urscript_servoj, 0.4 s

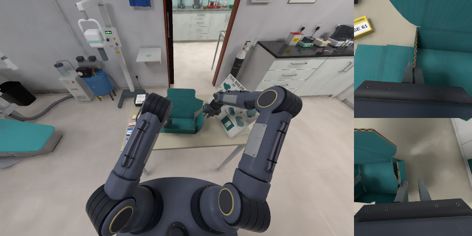R joints 10 50 7 80 -17 41 8, 596 -212 118, 18 22 -96, -5 -97 -23, 24. L joints -32 74 -35 90 -27 -8 48, 616 86 24, 57 -3 -82, -5 -100 0, 2. Torso joints 584. Base. Head 0 52. Camera 47 -2 791, 62 0 -78, 0 -100 0
servoj([0.1807, 0.8737, 0.1145, 1.3919, -0.3003, 0.7069, 0.1364]) # right
rq_move(199) # right
servoj([-0.5604, 1.2980, -0.6104, 1.5740, -0.4749, -0.1437, 0.8360]) # left
rq_move(249) # left
set_torso([0.584])
set_base([0.000, 0.000, 0.0000])
set_head([-0.0011, 0.8999])

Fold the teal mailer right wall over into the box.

servoj([-0.0482, 0.8900, -0.0316, 1.3950, -0.4615, 0.7364, 0.3790]) # right
rq_move(106) # right
servoj([-0.5709, 1.3312, -0.6300, 1.5703, -0.4529, -0.1691, 0.8450]) # left
rq_move(255) # left
set_torso([0.583])
set_base([0.000, 0.000, 0.0002])
set_head([0.0001, 0.9000])
